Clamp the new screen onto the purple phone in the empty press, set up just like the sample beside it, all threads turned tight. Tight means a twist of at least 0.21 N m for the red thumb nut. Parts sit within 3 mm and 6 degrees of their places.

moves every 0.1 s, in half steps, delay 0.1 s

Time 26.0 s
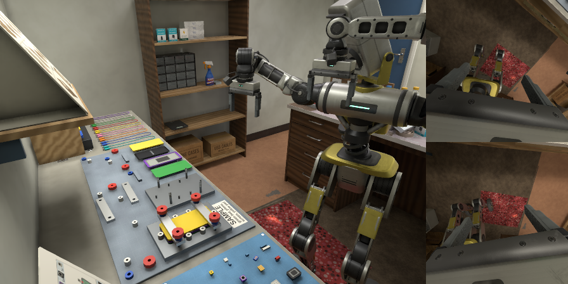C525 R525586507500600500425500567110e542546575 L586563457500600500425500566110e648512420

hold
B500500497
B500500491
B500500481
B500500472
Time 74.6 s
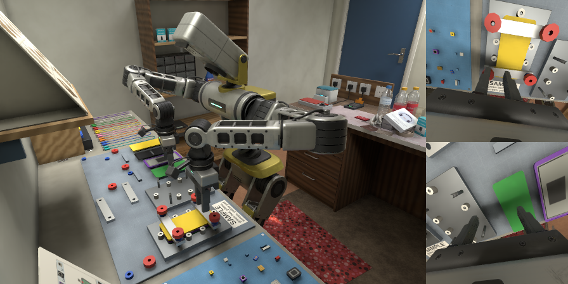C525 R450626480500600499464501593084e412552538 L486617400500600499457500590027e556559387

R499534546500482500500
R498524527501488498500
hold
R500502500
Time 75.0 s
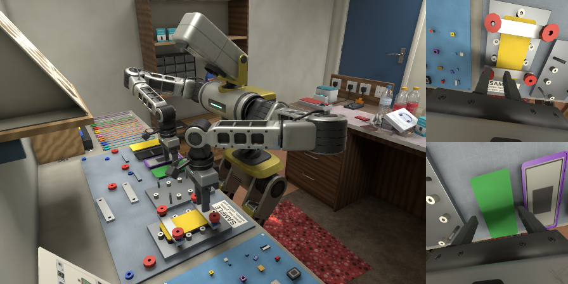C525 R450633490500600500449500586084e409556546 L486617400500600499457500590027e556559387

hold
R500500500
R499506502
R499518502
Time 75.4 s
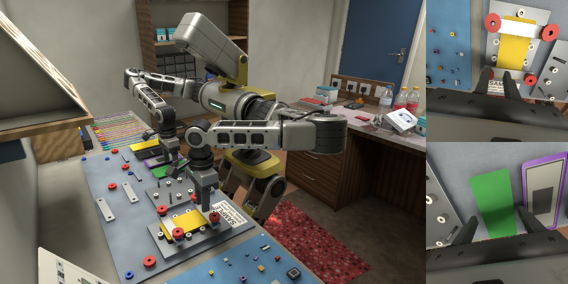C525 R450634490500600500449500586084e409556546 L486617400500600499457501590027e556559387

R499522502
R500518500499502502500
R500510500
R500504500
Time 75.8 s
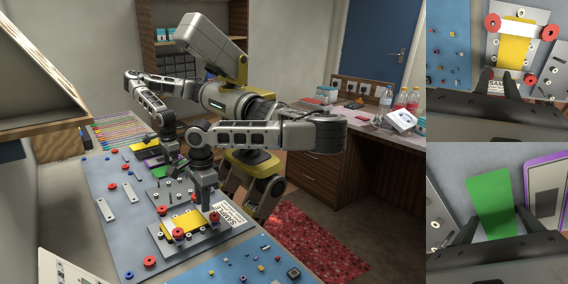C525 R450638491500600500450500586084e409558545 L486617400500600499457501590027e556559387

R500502500500500500485
hold
hold
R500500500500500500494
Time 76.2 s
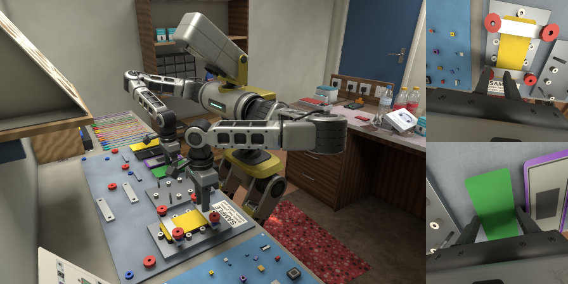C525 R450638491500600500450500586073e409558545 L486617400500600499457501590027e556559387

R501486498
R501462494
R507440476
R515426449e517456462
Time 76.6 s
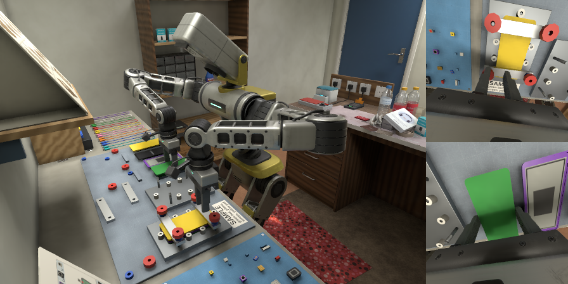C525 R450632489500600500450500586073e409556545 L486617400500600499457501590027e556559387

R522426425e525454436
R527440409
R532466401
R533492394
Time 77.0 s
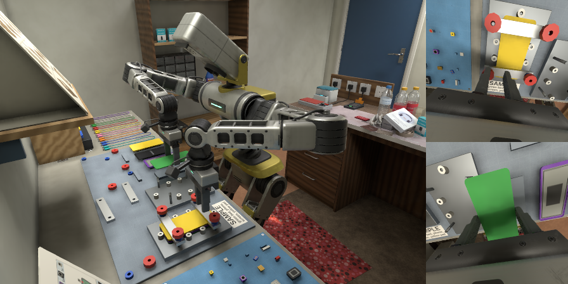C525 R455618472500600500450500586073e414548533 L486617400500600499457501590027e556559387

R529522401
R523552419
R515566446
R507560476e512526470
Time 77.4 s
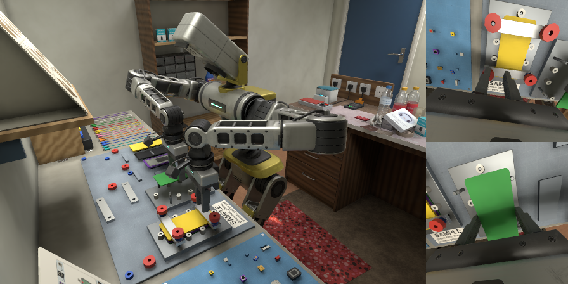C525 R461625453500600501450499586073e422552512 L486617400500600499457501590027e556559387

R501542494
R499518497
hold
hold
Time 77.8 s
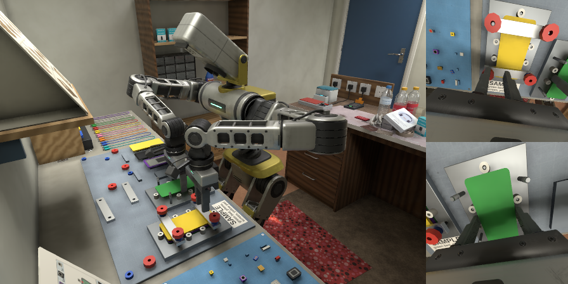C525 R462632451500600500450500586073e424556508 L486617400500600499457501590027e556559387

hold
R499502502
R499506502
R500516500
R500524500
R500520500
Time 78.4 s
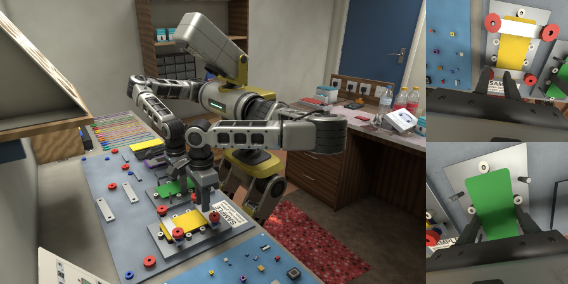C525 R462634451500600500450500586073e424557508 L486617400500600499457501590027e556559387

R500510500
hold
hold
R500500500501500498512
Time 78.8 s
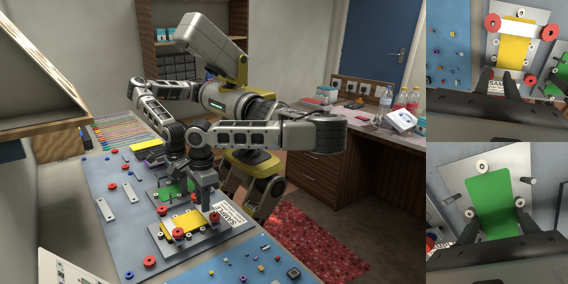C525 R462637451500600500450500586073e424559508 L486617400500600499457501590027e556559387

hold
R500500500500500500500
hold
R501498503
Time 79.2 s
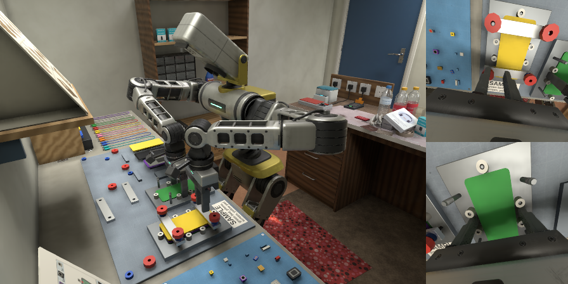C525 R462637451500600500450500586085e424559508 L486617400500600499457501590027e556559387

R498478508
R492458518
R479456548
R468462576
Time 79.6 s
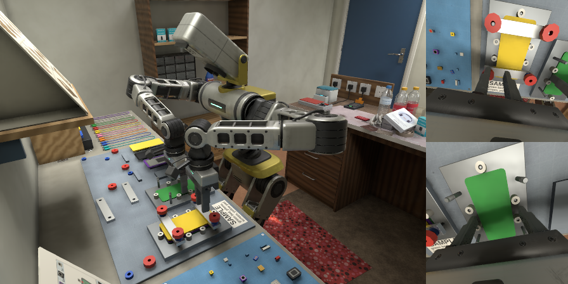C525 R461632453500600500450500586085e422556510 L486617400500600499457500590027e556559387

R461474595
R459488603502500501504
R458502605e470488605
R456510604
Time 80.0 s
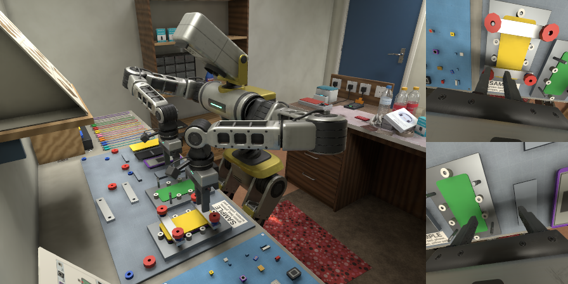C525 R454626469500600499450501586085e414552530 L486617400500600499457500590027e556559387

R457514602
R457520602
R461522595
R467522585e508518602
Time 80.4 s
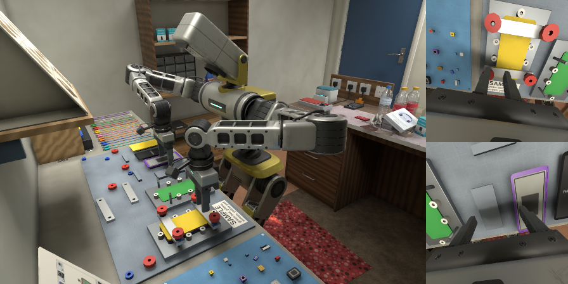C525 R444629495500600500450500586089e410553555 L486617400500600500457500590027e556559387

R474520566
R481516545500498500500
R492510523
R498502508
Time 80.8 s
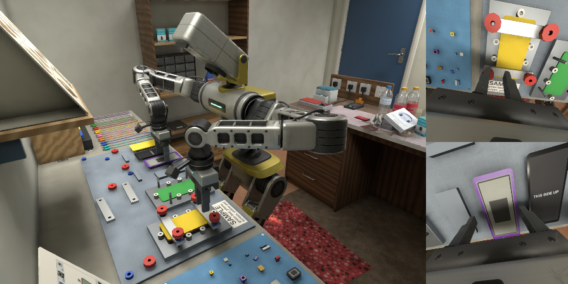C525 R438633510500600499449501586089e412558574 L486617400500600499457500590027e556559387

hold
hold
R498512499
R498522499
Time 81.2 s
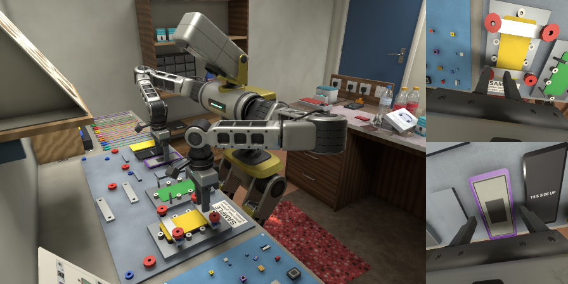C525 R437634511500600500449500586089e412558575 L486617400500600499457501590027e556559387

R498520499
R500512500
R500506500500502500500
R500504500500502500479
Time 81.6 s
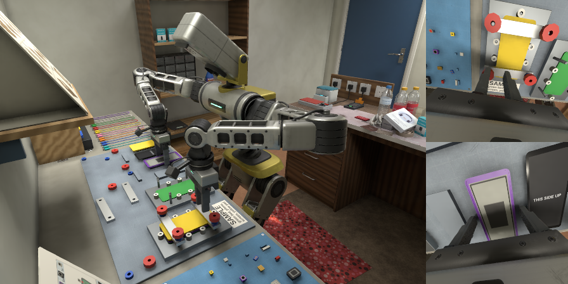C525 R437638511500600500449500586089e411560574 L486617400500600499457501590027e556559387

hold
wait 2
R501496498500500500492
R505474491
R508452477
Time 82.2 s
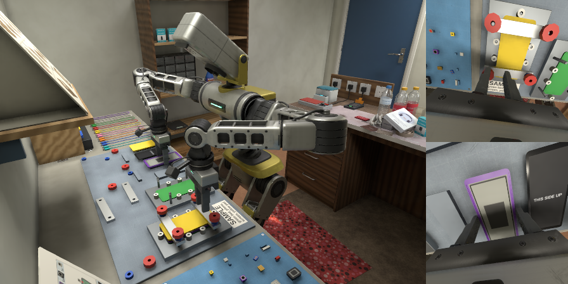C525 R437638511500600500450500586074e411560574 L486617400500600499457501590027e556559387

R521444443e495458433
R535448412e494450390
R543452393
R545456390
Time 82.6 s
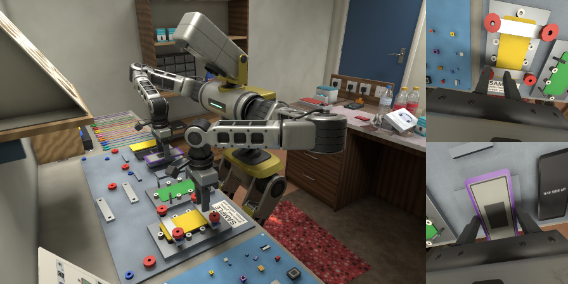C525 R442627499500600500450500586074e411552561 L485617400500600499457501590027e556559387

R545460390
R546466388e530480383
R547484386500500500500e537490383
R546504388e541508388
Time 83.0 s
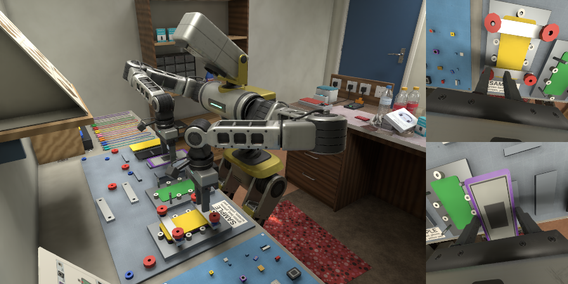C525 R451619478500600500450500586074e415546533 L486617400500600499457501590027e556559387

R538536402e538528402
R529558422e534536420
R517564454
R505556482
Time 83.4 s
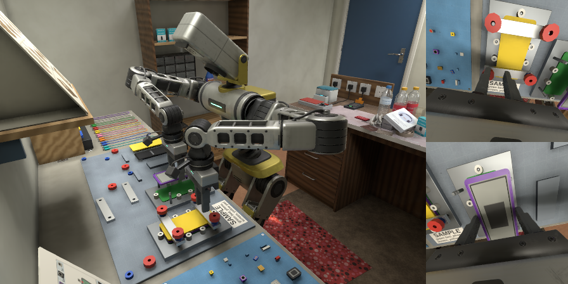C525 R461624453500600501450499586074e424551511 L486617400500600499457501590027e556559387

R498534496
hold
hold
hold
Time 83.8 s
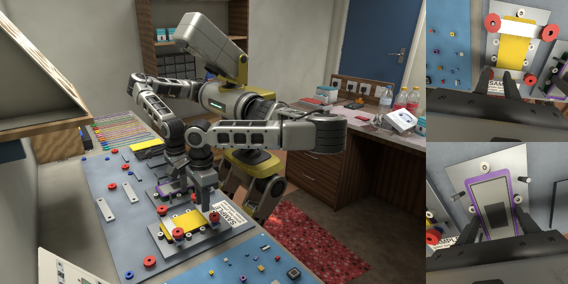C525 R462632451500600500450500586074e424555508 L486617400500600499457501590027e556559387

hold
hold
R499498502
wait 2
R498500499
hold
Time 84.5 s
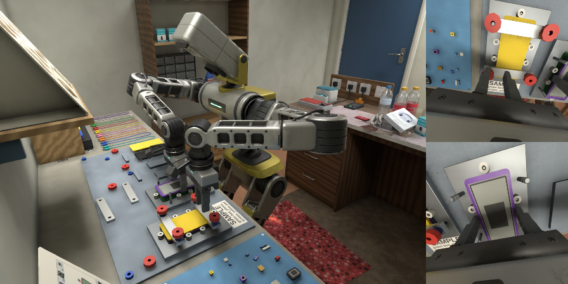C525 R462632451500600500449500586074e424555508 L486617400500600499457501590027e556559387

hold
R500500500
R500502500
R501510498
R501516498
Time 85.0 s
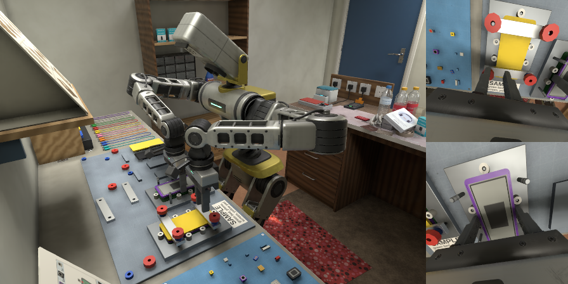C525 R461632451500600500450500586074e424555508 L486617400500600499457501590027e556559387

R500514500
R500508500
R500504500
hold
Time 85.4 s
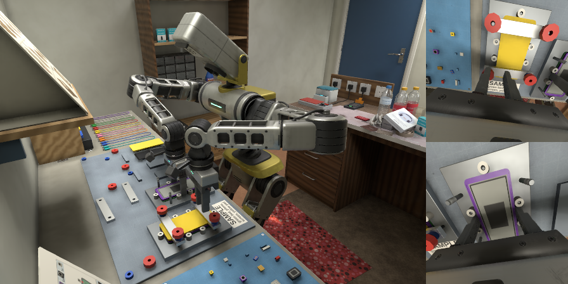C525 R461635450500600500450500586074e424557507 L486617400500600499457501590027e556559387

hold
R500500500500500500511
hold
hold
hold
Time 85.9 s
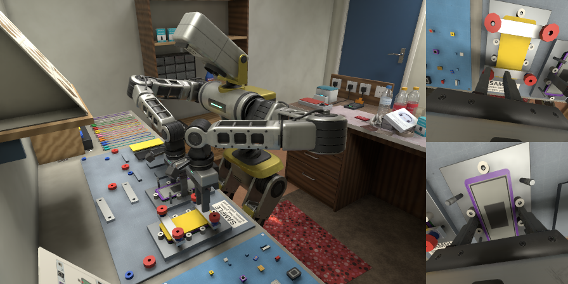C525 R461635450500600500450500586085e424557507 L486617400500600499457501590027e556559387

R497486505
R492462514
R476450537
R453456570
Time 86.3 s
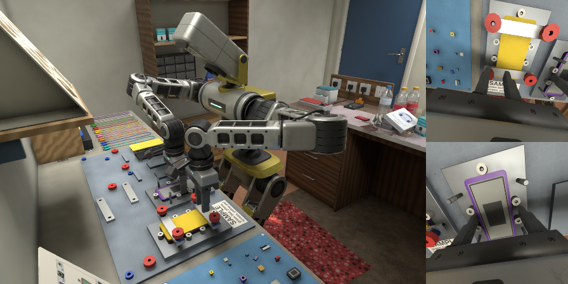C525 R461631452500600500449500586085e423555509 L486617400500600499457500590027e556559387

R439472594
R437486607e458482617
R436498611e466490623
R438504612e475502628
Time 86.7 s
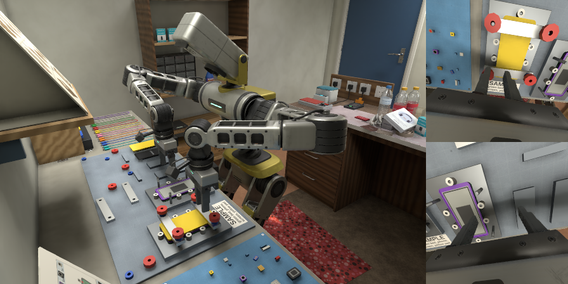C525 R449625471500600500450500586085e414550531 L485617400500600500457500590027e556559387

R440508613e486508633
R443508615
R446508614
R447510617
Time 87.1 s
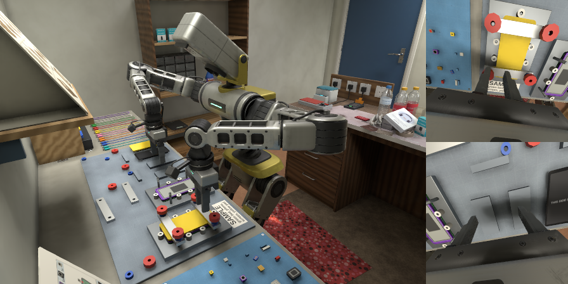C525 R436626495500600499450501586085e411551561 L486617400500600500457500590027e556559387

R450516615
R456522609
R465528593
R475530568
